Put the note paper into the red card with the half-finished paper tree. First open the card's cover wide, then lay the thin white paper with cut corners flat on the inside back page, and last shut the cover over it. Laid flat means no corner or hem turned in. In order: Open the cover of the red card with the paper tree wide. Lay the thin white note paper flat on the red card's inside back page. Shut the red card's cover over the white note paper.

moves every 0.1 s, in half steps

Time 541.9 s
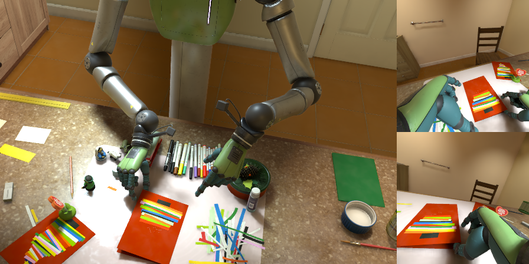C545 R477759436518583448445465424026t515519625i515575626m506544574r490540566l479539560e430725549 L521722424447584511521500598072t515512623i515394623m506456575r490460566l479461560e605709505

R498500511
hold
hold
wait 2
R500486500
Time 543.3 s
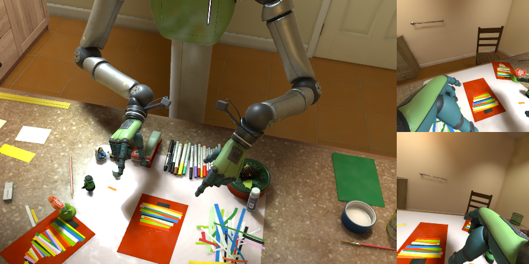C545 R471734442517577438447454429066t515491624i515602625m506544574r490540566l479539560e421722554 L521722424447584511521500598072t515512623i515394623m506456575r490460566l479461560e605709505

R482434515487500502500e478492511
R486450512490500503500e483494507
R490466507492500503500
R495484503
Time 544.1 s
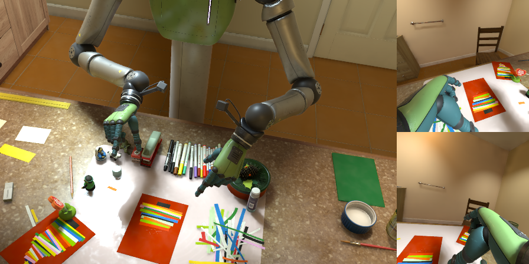C545 R468721444515571432448447433069t515488623i515601625m506544574r490540566l479539560e417721556 L521722424447584511521500598072t515512623i515394623m506456575r490460566l479461560e605709505

hold
hold
hold
hold
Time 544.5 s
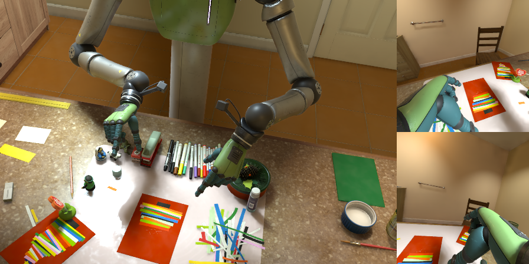C545 R468721444515571432448447433069t515488623i515601625m506544574r490540566l479539560e417721556 L521722424447584511521500598072t515512623i515394623m506456575r490460566l479461560e605709505

hold
hold
hold
hold
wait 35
done
